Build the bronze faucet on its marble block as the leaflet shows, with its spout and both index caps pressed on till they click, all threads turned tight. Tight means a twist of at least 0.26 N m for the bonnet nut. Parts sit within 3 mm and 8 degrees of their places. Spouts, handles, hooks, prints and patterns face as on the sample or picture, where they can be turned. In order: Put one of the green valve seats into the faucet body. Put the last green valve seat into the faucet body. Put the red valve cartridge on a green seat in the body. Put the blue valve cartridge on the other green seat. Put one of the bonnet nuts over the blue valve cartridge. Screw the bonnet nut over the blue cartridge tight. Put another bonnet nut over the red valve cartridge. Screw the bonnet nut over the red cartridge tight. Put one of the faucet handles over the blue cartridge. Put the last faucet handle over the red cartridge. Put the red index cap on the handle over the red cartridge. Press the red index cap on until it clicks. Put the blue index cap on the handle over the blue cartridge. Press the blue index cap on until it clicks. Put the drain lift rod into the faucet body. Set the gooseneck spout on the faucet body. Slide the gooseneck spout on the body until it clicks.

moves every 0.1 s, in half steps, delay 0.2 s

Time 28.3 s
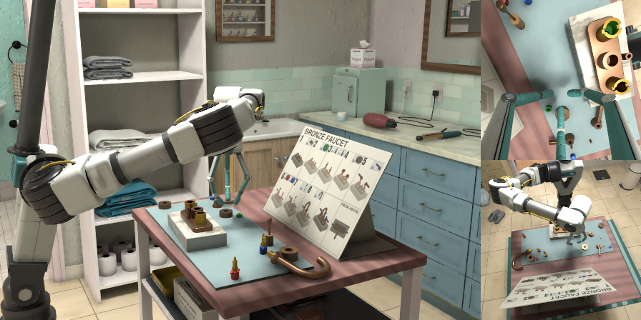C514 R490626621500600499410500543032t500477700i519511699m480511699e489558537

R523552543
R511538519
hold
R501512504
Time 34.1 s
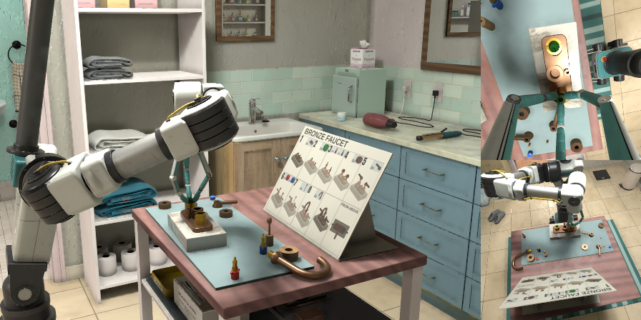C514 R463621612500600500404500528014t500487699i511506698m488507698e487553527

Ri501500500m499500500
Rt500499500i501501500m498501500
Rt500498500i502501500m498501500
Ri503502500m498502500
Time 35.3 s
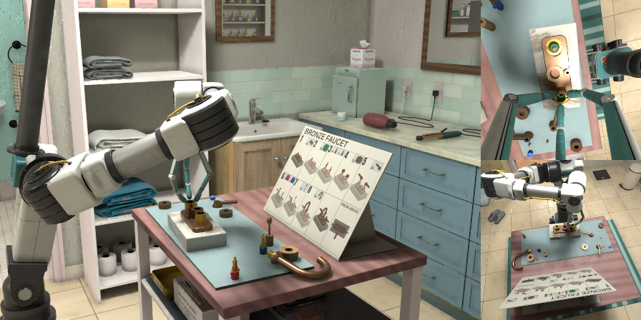C514 R463620612500600500404500528024t500482699i517510699m484508698e487553527

R540462417500446500500t500499500
R547486395500432500500
R552508385499424498500
R554518381497420500500
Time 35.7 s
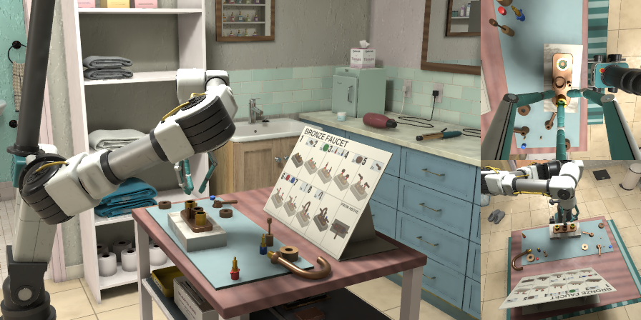C514 R468611602500600501400500507027t500480700i517510700m482510699e485552519

R554522381497420500500
R554522381497420500500e462554372
R554522381497420500500e452550373
R552520382499420498500
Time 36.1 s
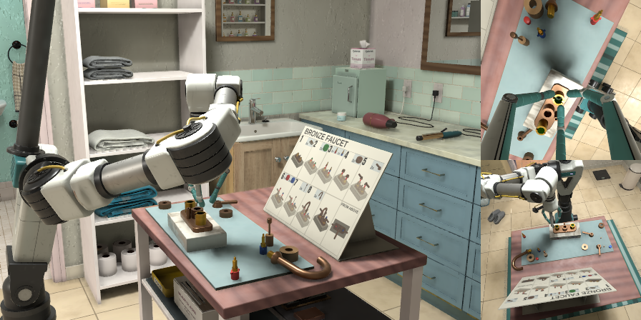C514 R477614581500600500408500462027t500480699i517510700m482510699e483562499

R552520382498420501500
R554522381500420500500
R554522381498420501500
R554524384499422498500
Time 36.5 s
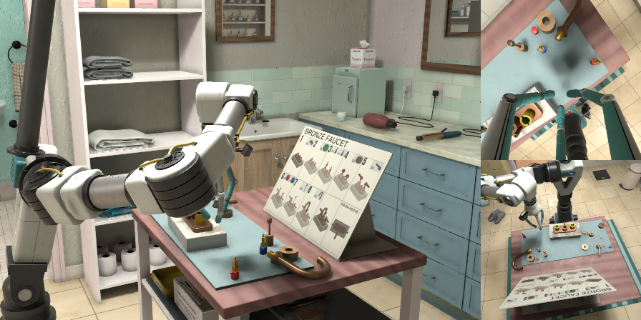C514 R485617560500600500435500424027t500480699i517510700m482510699e476571481

R549532393499434498500
R542538410499450498500
R527544443
R515540471497486500500
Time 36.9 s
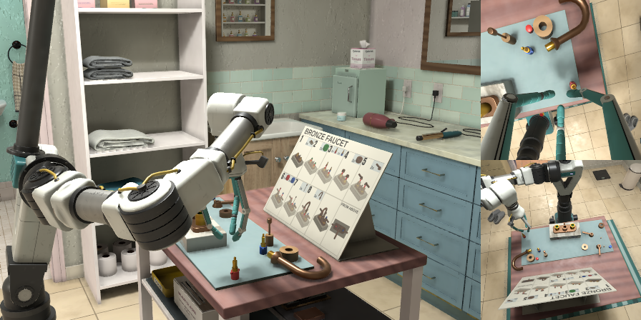C514 R493621541500600501471501404027t500480699i517510700m482510699e467580467

R506528492
hold
hold
hold
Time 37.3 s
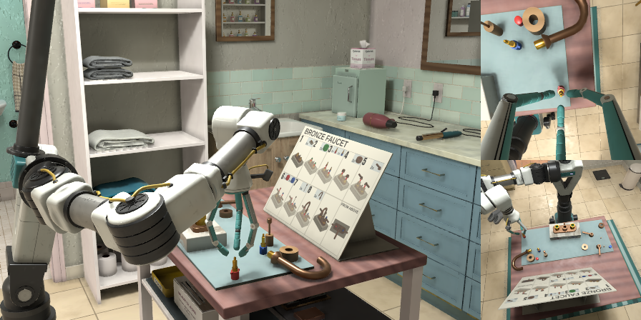C514 R496627535500600500480500402027t500480699i517510700m482510699e462584462

R501508504500496500500
R501516504500492500500
R501526504500488500500
R503534503500486500500
R503538503
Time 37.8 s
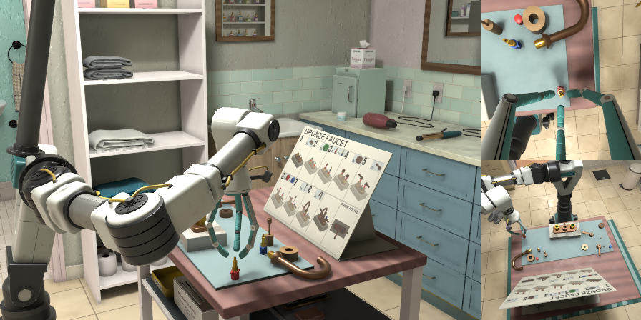C514 R496627535500600500482500402027t500480699i517510700m482510699e462584461

R503536503500494500500
R501532502
R503526503
R501518502
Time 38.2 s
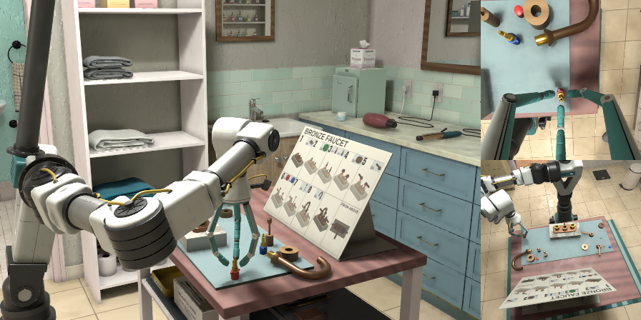C514 R496633535500600500488500401027t500480699i517510700m482510699e461586460

hold
hold
hold
Rt500502500i497499500m502499500
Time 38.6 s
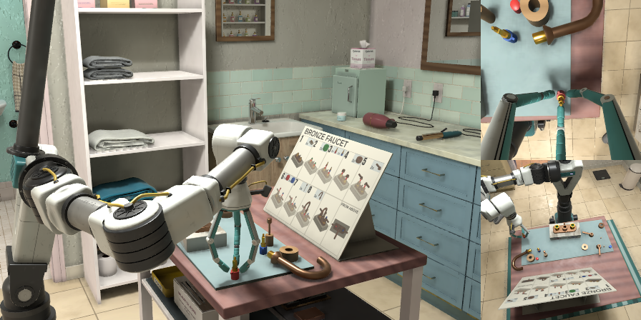C514 R496637535500600500489500401027t500480699i517510700m482510699e460586460

Rt500508500i495498500m507496500
Rt500509500i495497500m504498500
Rt500504500i495497500m504498500
Ri499499500
Rt500504499i494496498m507496498
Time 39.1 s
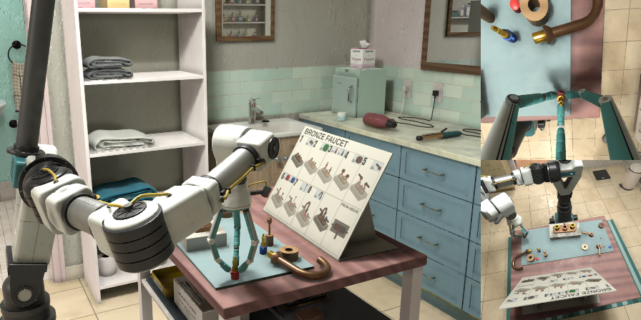C514 R496637535500600500489500401019t500485699i514508700m486508699e460587460

Rt500510497i488493495m513492495
Rt500514495i483490493m517490493
hold
Ri484491493
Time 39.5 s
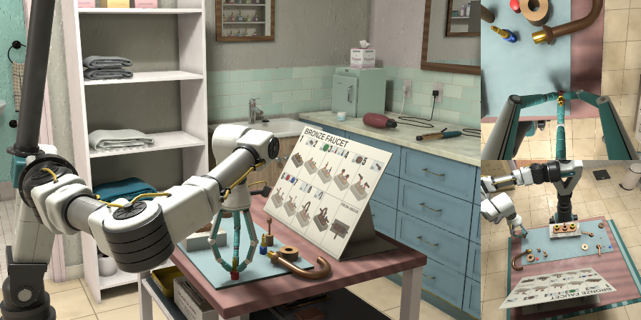C514 R496637535500600500489500401010t500489699i510506699m490506699e460587460

hold
Rt500511496m516491493
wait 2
R501486504
R499470511
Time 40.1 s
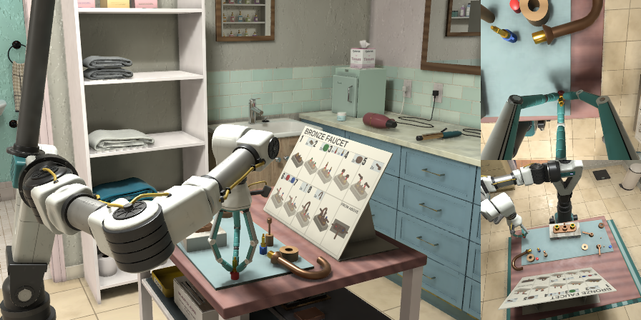C514 R496637535500600500489500401009t500490698i510506699m491506699e460587460

R489448533500506500500e504478505
R478436558500514500500e520466520
R466436584500522500500e533458535
R458442601498526501500e543456550
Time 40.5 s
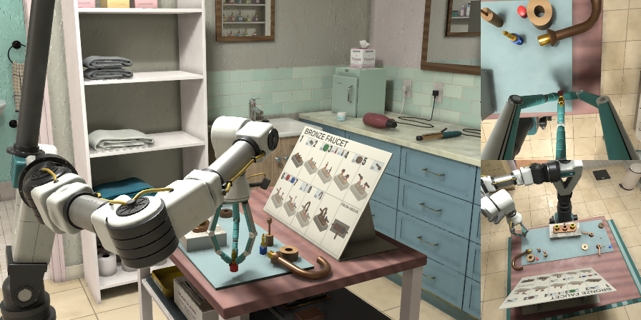C514 R495631537500600500487500401009t500490698i510506699m491506699e462585461

R453448611498528501500e546452561
R451448615500528500500e547450568
R449450616500528500500e542446572
R451450615501528502500e538444578
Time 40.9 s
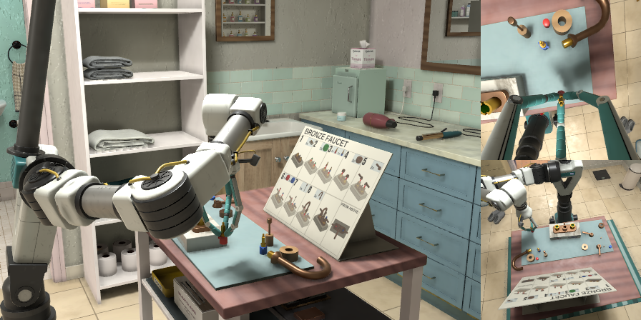C514 R488621554500600499472500404009t500490698i510506699m491506699e471577472

R451452615501530502500e533442585
R452454614501530502500e525438589
R454468610500526500500e520442583
R458484599500522500500
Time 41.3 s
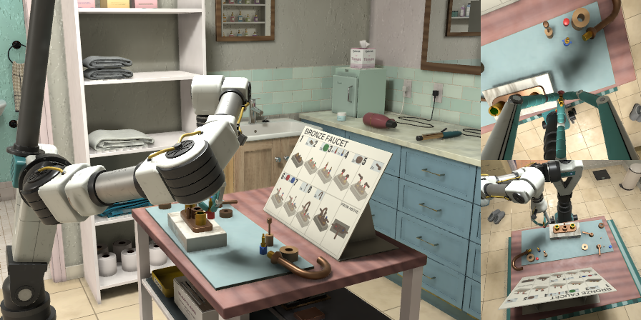C514 R480613570500600500459500409009t500490698i510506699m491506699e480567488

R472508569
R486526536
R498526513501502502500
hold
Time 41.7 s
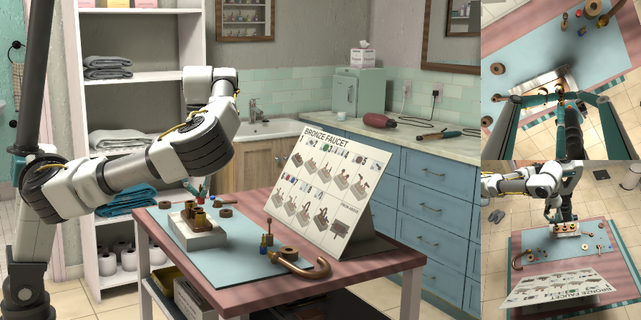C514 R473609587501600499447500415009t500490698i510506699m491506699e484559504

hold
hold
R501504504
R501506504500496500500
R502510506500492500500
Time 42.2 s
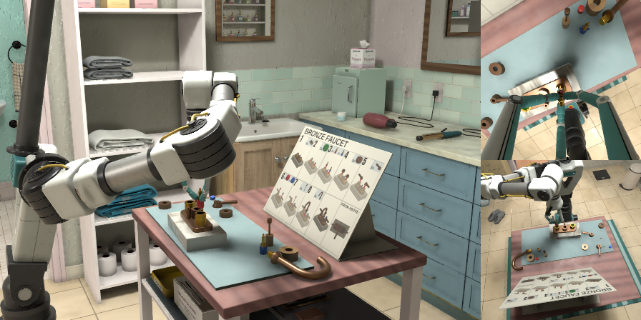C514 R473612588500600500446500416009t500490698i510506699m491506699e485561505

R502512506m516492493
R501514504
R500516503
R501516502
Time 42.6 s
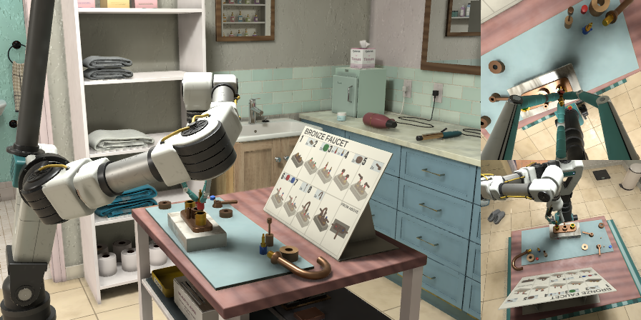C514 R473613589500600500449500414009t500490698i510506699m491506699e485561505

R503516503
R503516503
R501516504
R501516504
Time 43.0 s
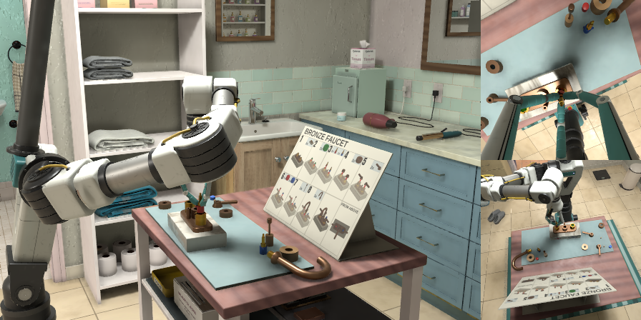C514 R473615589500600500449500414009t500490698i510506699m491506699e486562504

R501516504
R503516503
R503516503
R503516503i483491492
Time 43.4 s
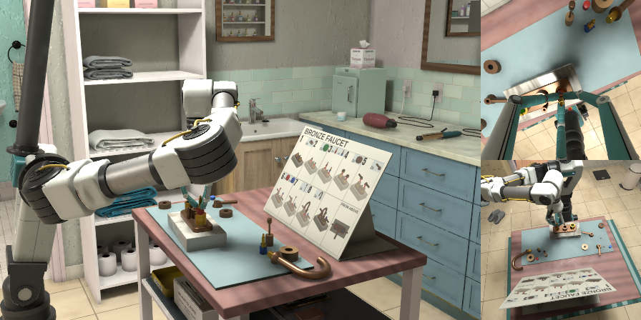C514 R473617589500600500449500414009t500490698i510506699m491506698e486563504

R501518504
R501518504
R503518503
R503516503
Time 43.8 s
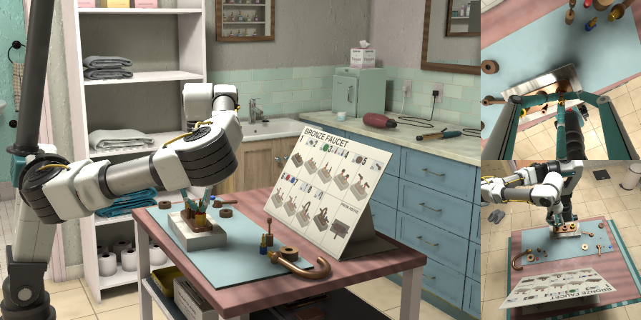C514 R473619589500600500449500414009t500490698i510506699m491506698e486565504

R503516503
R501518504
Rt500510497i484492494
R503518503
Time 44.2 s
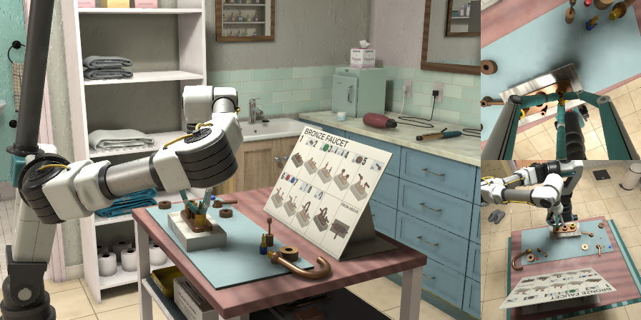C514 R473621589500600500449500414009t500490698i510506698m491506698e487565504

hold
Rt500511496i484491494m515490494
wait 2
R503512503t500506498i492495497m508495497
R503506503t500501500i500500501m500500501
R503504503t500499500i501501500m499501500
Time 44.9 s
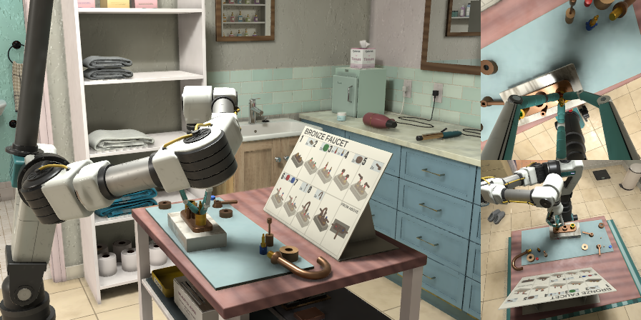C514 R473621589500600500449500414009t500490698i510506698m491506698e487566504

Rt500498500i502501500m499501500
Rt500498500i502501500m498501500
Rt500498500
hold
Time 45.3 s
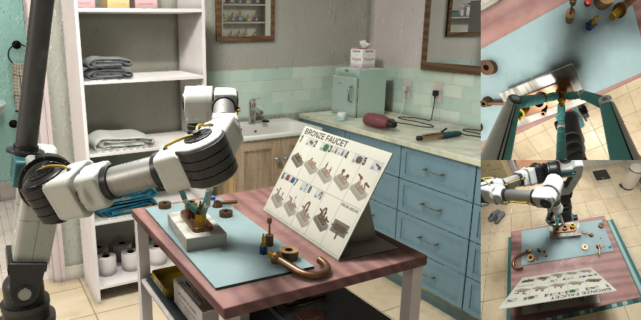C514 R473621589500600500449500414013t500488698i511507698m489507698e487566504

Ri502501500m499501500
R500496503t500495501i506503501m495503501
R500478503t500494501i508504502m493504502e489478483
R508454501500494500500
R520428496500482500500t500497501i502501501m497501501
R544436484500462500500i499499500m500499500
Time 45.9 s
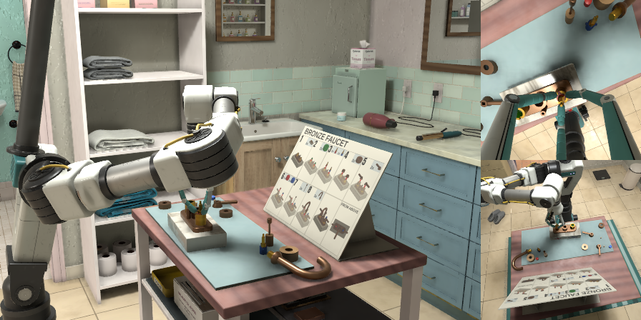C514 R473620588500600500449500414023t500483699i516510699m485510699e486565504

R576470469500442500500t500499500
R603508457500428500500
R618532450500420500500e489542441
R619542449499416498500e486540441
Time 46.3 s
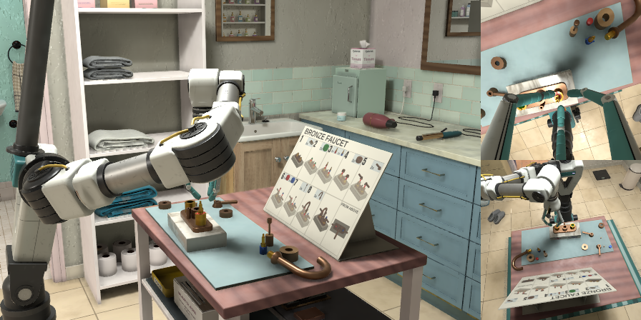C514 R479610586500600500465500406028t500480700i518510700m482510700e485563502

R619544449499414498500e486536446
R613546451499418498500e486530452
R604552456499424498500
R582556467499440498500
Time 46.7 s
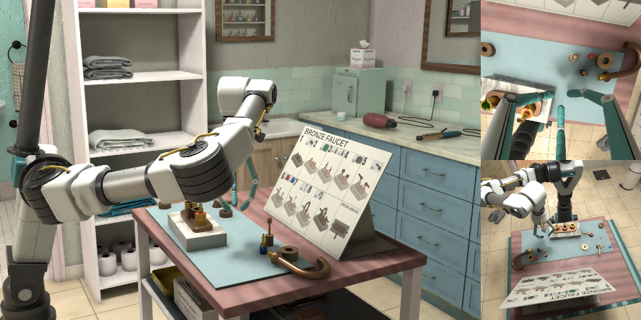C514 R498616577500600500512500401028t500480699i518510700m482510700e485570495

R553554482
R526542494500484500500
R510526499
hold
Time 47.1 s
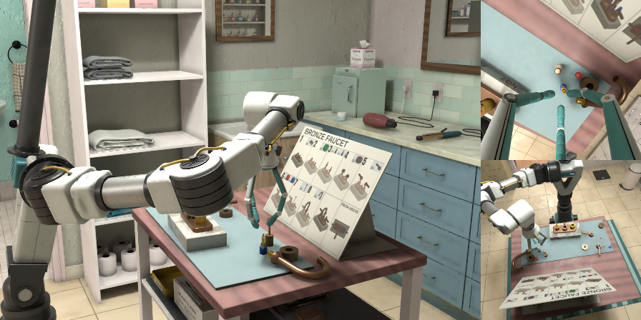C514 R513624570500600500547500412028t500480699i518510700m482510700e484576492

hold
hold
R500518503
R500532503
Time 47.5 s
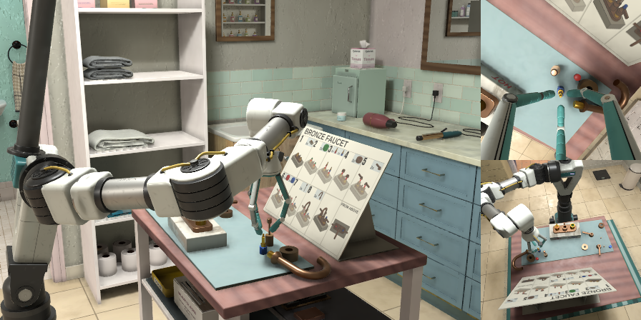C514 R514627569499600500549500413028t500480699i518510700m482510700e484577492

R500544503
R501544504
R501540504
R503534503
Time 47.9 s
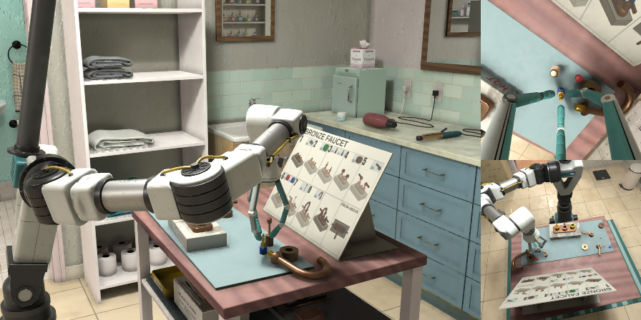C514 R514632569500600500549500413028t500480699i518510700m482510700e484579491

hold
R501512502
hold
hold
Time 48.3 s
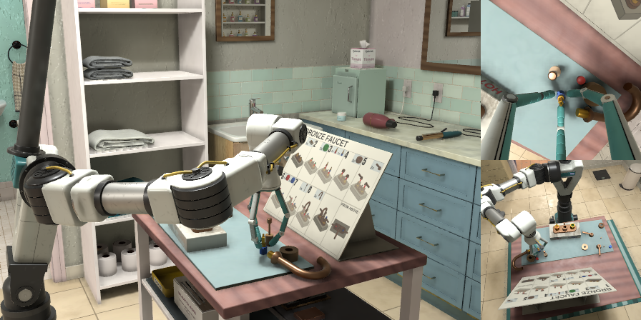C514 R514637569499600500549500413028t500480699i518510700m482510700e484581491

hold
Rt500502500i497499500m503498500
R503502503t500508500i495497500m505497500
Rt500505500
Rt500504500i495497500m505497500
Rt500504500i495497500m504497500
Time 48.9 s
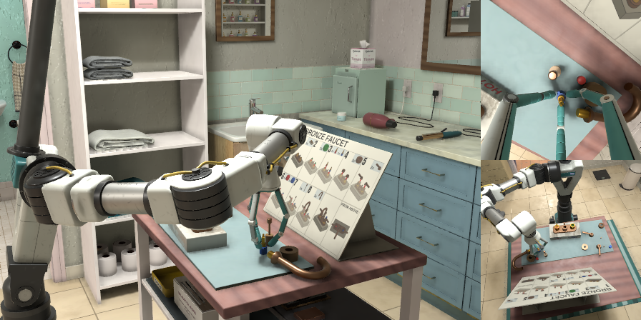C514 R514637569500600500549500413022t500483699i515509700m485509700e484581490

Rt500504499i495497498m505497498
Rt500509497i490494495m511494495
Rt500513495i484491492m517491492
hold
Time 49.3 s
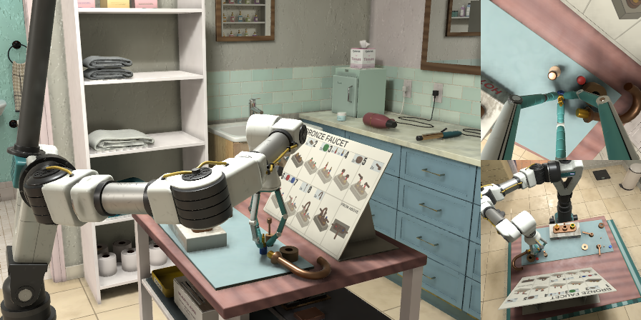C514 R514637569500600500549500413012t500488699i511506700m489506700e484581490

hold
R501488504
R496472508499502498500
R478452521500512497500i484492494
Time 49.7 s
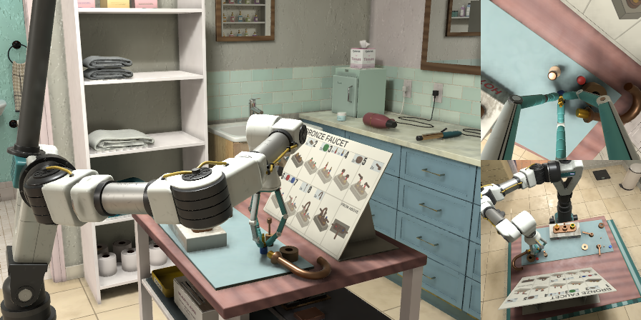C514 R514637569500600500549500413009t500490698i510505698m490506699e484581490

R459440538500524500500e495464504
R437442556500538500500e500460516
R422448569500550500500e504458526
R413456577498556501500e507460536
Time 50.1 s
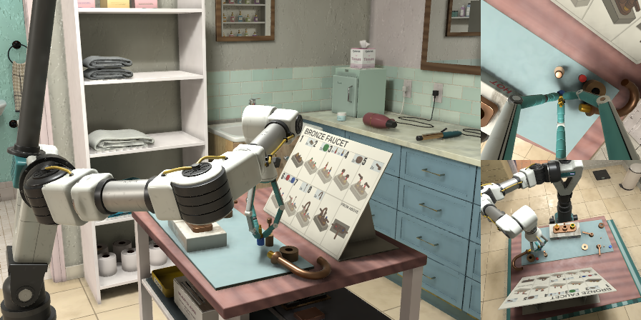C514 R511630572500600500544500410009t500490698i510505699m490506699e485578492

R410456579498560501500e506456542
R408458580501560502500
R410458579501560502500
R408458578501560502500
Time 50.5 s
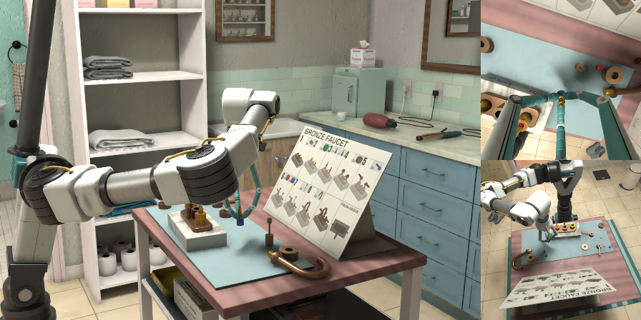C514 R497621584501600500515500401009t500490698i510505699m490506699e487571501

R408458578500560500500
R407458579500560500500e492436565
R410462579498560501500e487432568
R416476574501552502500
